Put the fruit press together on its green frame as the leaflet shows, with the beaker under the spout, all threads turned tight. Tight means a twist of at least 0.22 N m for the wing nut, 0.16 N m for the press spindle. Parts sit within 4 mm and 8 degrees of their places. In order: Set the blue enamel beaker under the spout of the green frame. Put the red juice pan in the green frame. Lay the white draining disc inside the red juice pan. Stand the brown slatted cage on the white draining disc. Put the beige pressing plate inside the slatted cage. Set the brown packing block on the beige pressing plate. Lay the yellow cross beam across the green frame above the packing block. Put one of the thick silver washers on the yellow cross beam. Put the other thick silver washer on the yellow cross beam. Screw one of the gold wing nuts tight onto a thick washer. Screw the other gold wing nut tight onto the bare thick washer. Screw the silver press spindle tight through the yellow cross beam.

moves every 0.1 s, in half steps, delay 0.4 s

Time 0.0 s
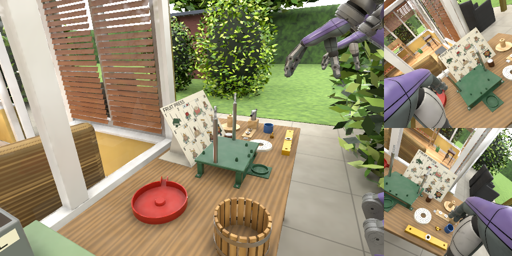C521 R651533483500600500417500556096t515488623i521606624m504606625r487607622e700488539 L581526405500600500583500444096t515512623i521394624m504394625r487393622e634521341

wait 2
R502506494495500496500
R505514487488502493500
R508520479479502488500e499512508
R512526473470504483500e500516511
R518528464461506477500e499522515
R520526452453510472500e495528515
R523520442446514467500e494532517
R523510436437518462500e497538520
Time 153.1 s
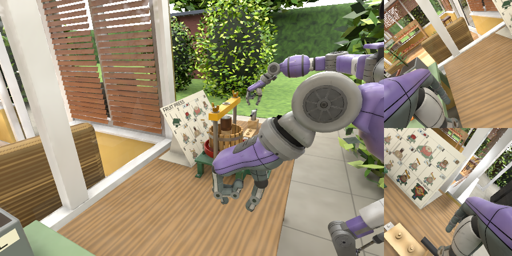C521 R586592568500600499403500525017t515524624i515569625m506544574r490541566e670532523 L515569328500600500592500460017t515476624i515431625m507456574r490460566e602530283

hold
hold
Rt500496501i500506501m500500504
Rt500485502i500515502m499502520
Rt500473501i503527501m498523542
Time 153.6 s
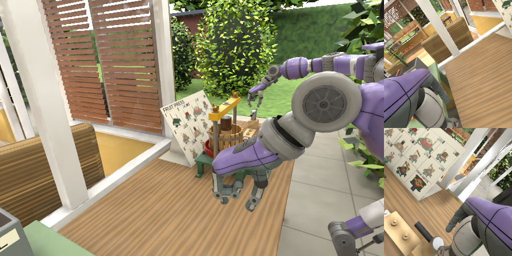C521 R589596573500600500403500522017t515524624i515569625m506544574r490541566e668533523 L515569328500600500592500460017t515476624i515431625m507456574r490460566e602530283

Rt500470498i507528498m498552544
Rt500478496i506519497m499553527
Rt500489497i505510498m502539508
Ri503504499m502518500
hold
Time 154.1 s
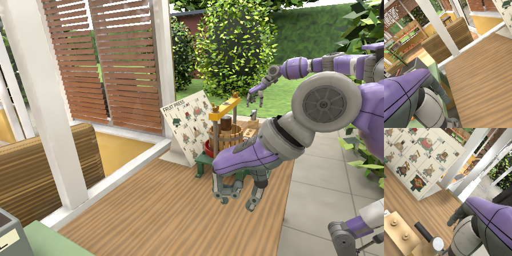C521 R589596573500600500403500522054t515504626i517592627m505555609r490541566e668533523 L515569328500600500592500460017t515476624i515431625m507456574r490460566e602530283

R500502500t500507501i501498501m501497500
R500516500t500513501i500492501m500490500
R501530498499500502500t500516501i500488501m500488500
R501536498t500513500i500488500m500488500
R500536500t500513500i500490500m500488500
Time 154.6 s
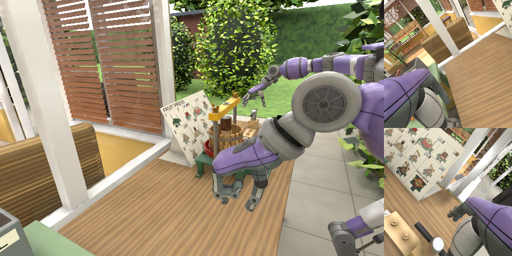C521 R589596573500600500403500522096t515488623i524606624m506605625r490541566e668533523 L515569328500600500592500460017t515476624i515431625m507456574r490460566e602530283

R500532500t500507500i500489500m500488500
R499524497t500507500i500498500m500498500
R500512500t501520498i499492500m500493499r500500498
R500504500t500501500i500497500m500497500r500499500
Ri500496499
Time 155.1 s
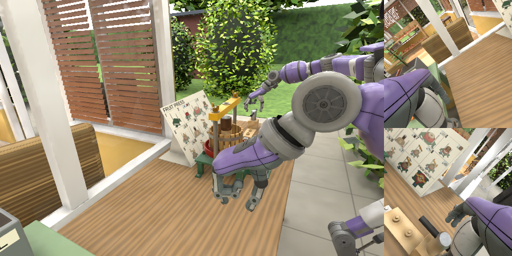C521 R589604573499600500403499522062t515510624i524588626m506587625r490541566e666535523 L515569328500600500592500460017t515476624i515431625m507456574r490460566e602530283

Ri501499500r500500501
Ri500499500
hold
Rt500505500i500495500m500495500
hold
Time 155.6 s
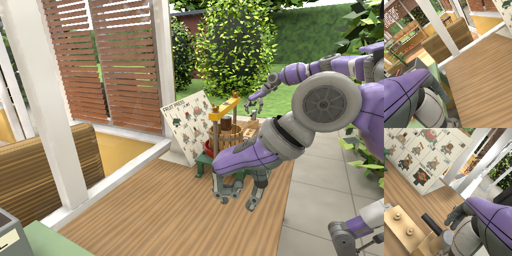C521 R589606573499600500403499522050t515515624i523581625m506580625r490540566e665535523 L515569328500600500592500460017t515476624i515431625m507456574r490460566e602530283

Rt500505500i500495500m500495500
Rt500504500i500495500m500495500
Rt500504500i500495500m500495500
Rt500504500i500495500m500495500
Rt500504500i500495500m500495500
Rt500504500i500495500m500495500
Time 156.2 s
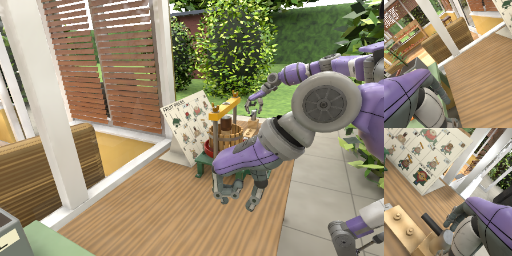C521 R589606573499600500403499522042t515518624i524576625m506575625r490540566e666535523 L515569328500600500592500460017t515476624i515431625m507456574r490460566e602530283

Rt500504500i500495500m500495500
Rt500504500i500494500m500498500
Rt500503499i500498499
Rt501510497i499495498m500495498r500500498
Rt501517495i499492497m500492496r500500497
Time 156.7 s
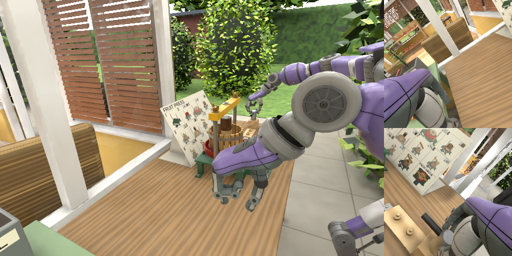C521 R589606573499600500403499522029t515524624i524568626m506568625r490540566e666535523 L515569328500600500592500460017t515476624i515431625m507456574r490460566e602530283

Rt501514497i499493498m500493497r500500497
R500490500r500500497
R500470500r500500497
R500446500t501514496i499493498r500500497
R498426499t501516496i498492498m500492497r500500497
R497426497t501518495i498491498m500491497r500501497
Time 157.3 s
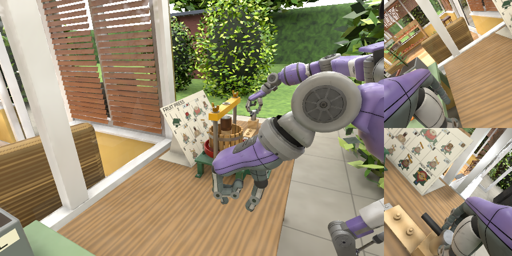C521 R589606573500600500403500522025t515526624i524565625m506566625r490540563e665535523 L515569328500600500592500460017t515476624i515431625m507456574r490460566e602530283

R493434489t501519494i498490497r500501497
R485442471i499490497
R474444450500502500500m499490496r500501498
R469444429500504500500
R471446417500504500500
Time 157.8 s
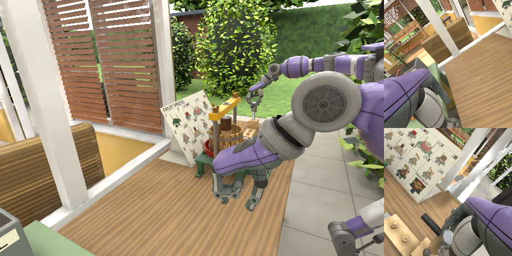C521 R589591572499600500403499522024t515526624i523565625m506566625r490541558e669533523 L515569328500600500592500460017t515476624i515431625m507456574r490460566e602530283

R473448411498506499500
R474448408498506499500
R477450406498506499500
R479450405500506500500
R479452405500506500500
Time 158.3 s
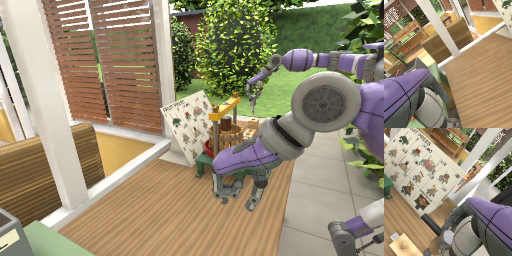C521 R582577555500600500403500525024t515526624i524565625m506566625r490542556e674530522 L515569328500600500592500460017t515476624i515431625m507456574r490460566e602530283

R479452407498506499500
R479452405498506499500
R478452403498506499500t503519495r500501500
R479454405500506500500
R477452406500506500500
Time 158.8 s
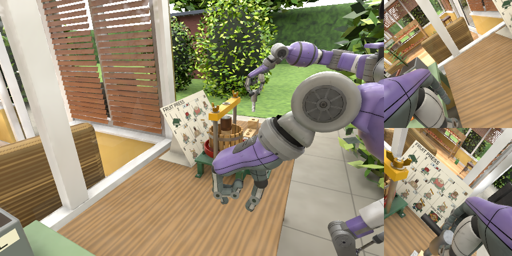C521 R576564530500600501405500531024t515526624i524565625m506566625r490542556e674529522 L515569328500600500592500460017t515476624i515431625m507456574r490460566e602530283

R472452407498506499500e437462496 Le498500499
R470452408498506499500e431450492
R465448409500506500500e418454485
R461452413500506500500e412462478
R453450419500506500500e408460471
